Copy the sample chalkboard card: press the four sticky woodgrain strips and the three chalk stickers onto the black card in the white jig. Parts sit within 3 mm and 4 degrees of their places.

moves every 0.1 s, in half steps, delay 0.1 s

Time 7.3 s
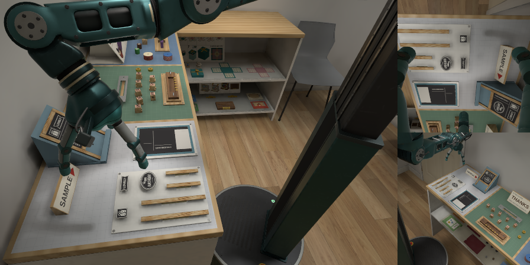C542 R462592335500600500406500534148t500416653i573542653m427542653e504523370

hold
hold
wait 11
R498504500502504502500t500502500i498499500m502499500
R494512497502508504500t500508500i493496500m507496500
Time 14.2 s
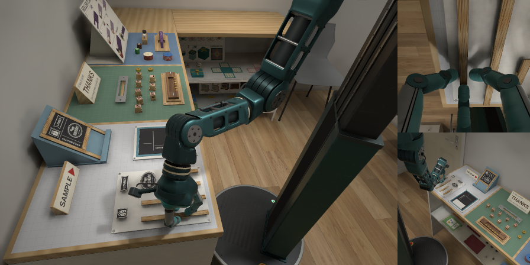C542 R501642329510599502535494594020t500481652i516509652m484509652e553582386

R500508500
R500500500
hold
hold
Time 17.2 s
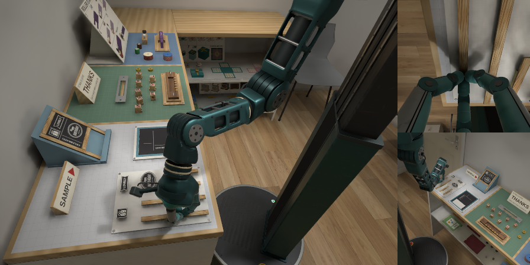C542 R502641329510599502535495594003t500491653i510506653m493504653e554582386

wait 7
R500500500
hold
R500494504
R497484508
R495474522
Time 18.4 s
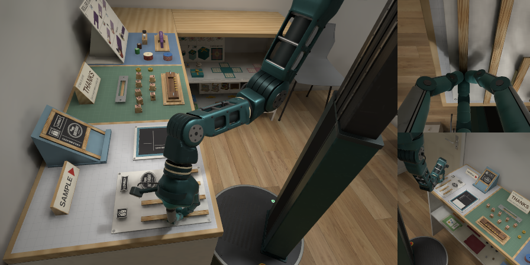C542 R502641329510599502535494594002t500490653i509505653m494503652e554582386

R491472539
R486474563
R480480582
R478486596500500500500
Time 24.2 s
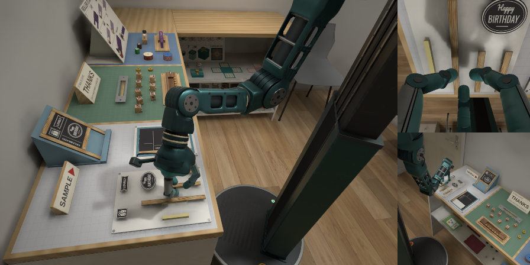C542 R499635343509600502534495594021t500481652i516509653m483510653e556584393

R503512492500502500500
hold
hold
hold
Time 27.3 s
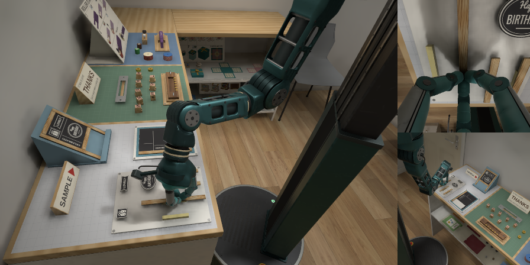C542 R500641341509600502535495594002t500490653i509505654m494503652e556584392

R497482510
R493476525
R490474547
R485476571
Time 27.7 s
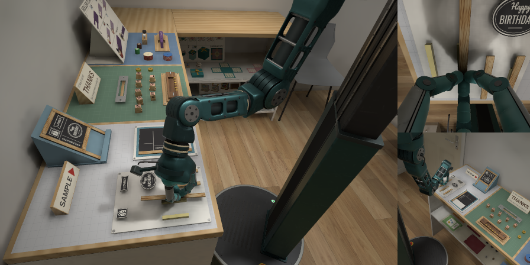C542 R499639343509600502535495594001t500490653i509505654m494503651e557584393

R481482590
R477488604
R477492608
R477496608
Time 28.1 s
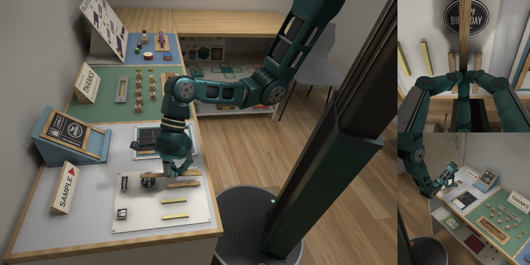C542 R496635360509600501535496594001t500490653i509505654m494503651e558585399

R477500608
R475502608
R475504608
R477508608
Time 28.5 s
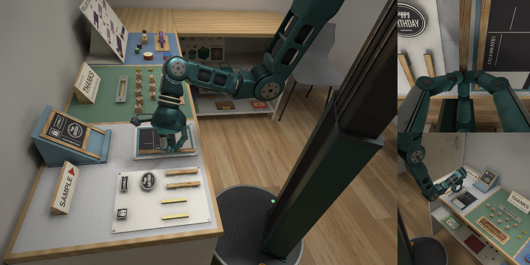C542 R491634382509600501535496594001t500490653i509505654m494503651e557585404

R477512608
R478514600
R482514584
R486514565
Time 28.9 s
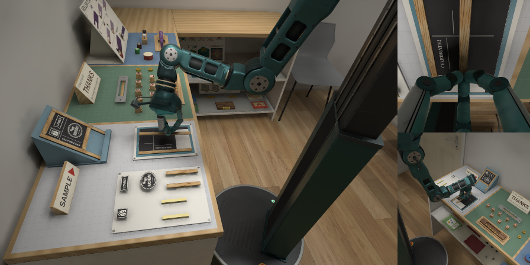C542 R487636404509600501535496594001t500490653i509505654m494503651e552584410

R490516547
R492516531
R496514518
R497508506
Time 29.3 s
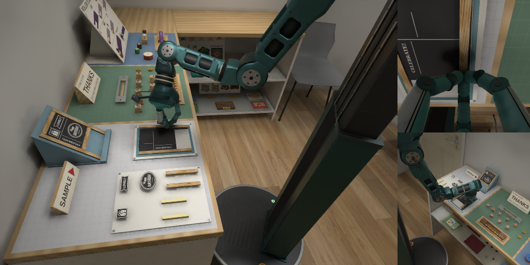C542 R484640415509600501535496594001t500490653i509505654m494503651e549582414

R500504502
hold
hold
hold
R500502500500496500500
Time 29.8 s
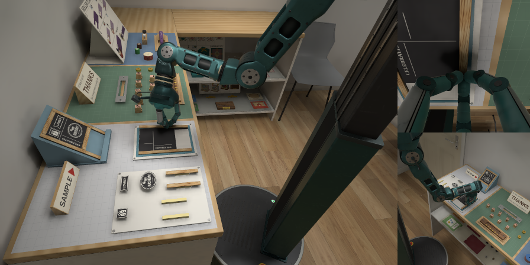C542 R484641416509600502535495594001t500490653i509505654m494503651e549582414

R500504500500494500500
R500506500
R502506500500498500500
R502508500
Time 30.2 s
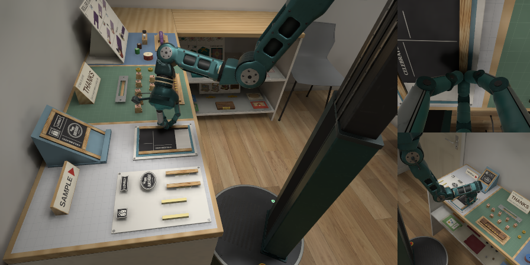C542 R484642416509600502532495595001t500490653i509505654m494503651e548582414

R500508500
R500506500
hold
R500500500
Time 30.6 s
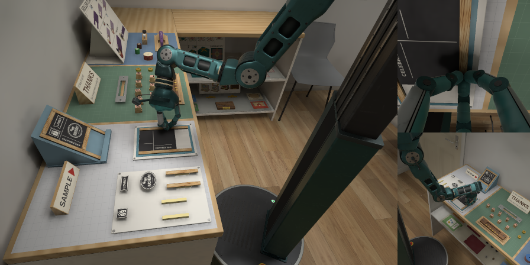C542 R484643416509600502532495595001t500490653i509505654m494503651e548582414

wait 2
R502502500497500508500
R504504500496500516500
R506508501495500522500
R506510501497500522500
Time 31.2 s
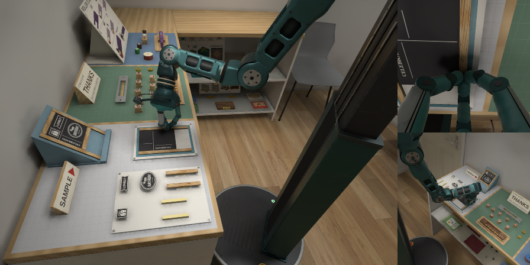C542 R484643416504600500532498595001t500490653i509505654m494503651e551583414

R504512500498500514500
R502514500
hold
hold
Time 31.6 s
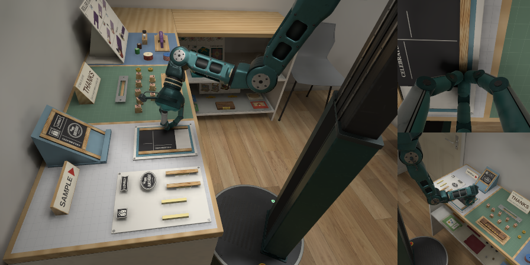C542 R485643416493600499532503595001t500490653i509505654m495503650e557585413

R498506500501500490500t500503498i495497497m501500500
R496500500502500480500t500498499i500500498m496502501
R494498499505500476500t500493500i505503499m491505502
R496498500505500478500t500492500i507504499m489506502
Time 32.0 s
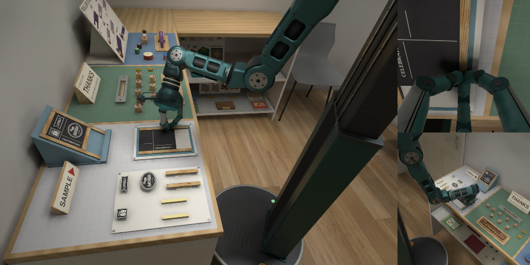C542 R484643416499600500532501595001t500490652i509505653m494503651e554584414

R498496498504500486500m491505502
Rm493504501
R500498500m497501500
R500498500
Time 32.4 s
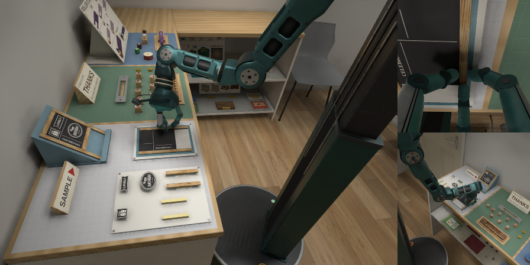C542 R484643416510600502532495595019t500482652i515509652m484509653e548582414

R500490496500496500500m501500500
R502480486498494502500
R508474471498486502500
R511472455500480504500
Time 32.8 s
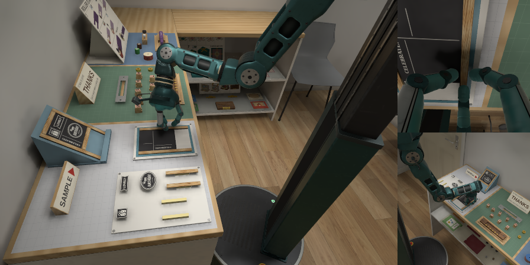C542 R484641415509600502530496595021t500482652i516509652m483510652e548582414

R515474439500472504500
R519478428500468504500
R519482422499464506500
R519486422497464506500
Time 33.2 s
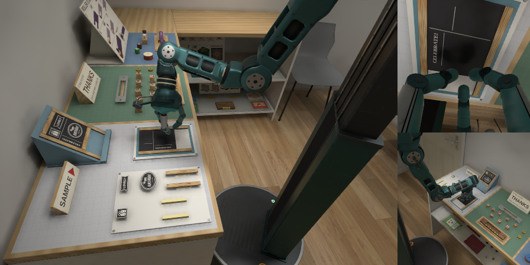C542 R487636403506600503512496599020t500482652i516509652m484509652e551583410

R521490422497464506500
R519492422497464506500
R519494422497462506500
R519496422497464506500
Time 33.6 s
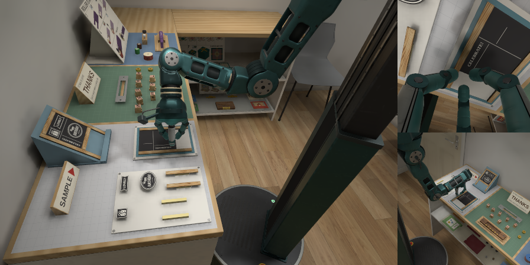C542 R491633387500600503487497599020t500482652i516509652m484509652e554584405

R519498422499464506500
R519500422499464506500
R519504422497464506500
R519506424498464504500
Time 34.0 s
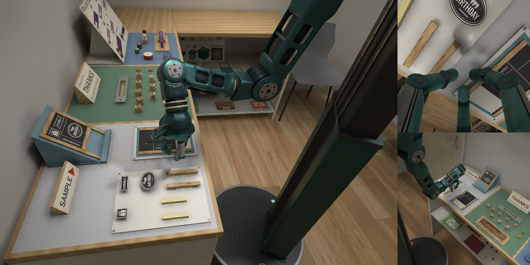C542 R495633371495600502462496592020t500482652i516509652m484509652e555584401

R518508434498468504500
R513508445498474504500
R511512459498482504500
R508512469498486502500
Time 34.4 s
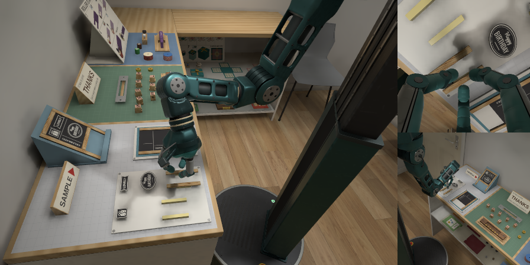C542 R498634357492600500442496581020t500482652i516509652m484509652e554584396

R506514483
R501510490500496500500
R500506498
hold
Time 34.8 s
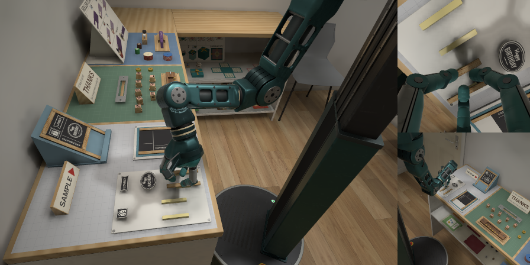C542 R500637352491600499437495577020t500482652i516509652m484509652e553583395

R500500500
hold
R500502500
R498510500
R498520502
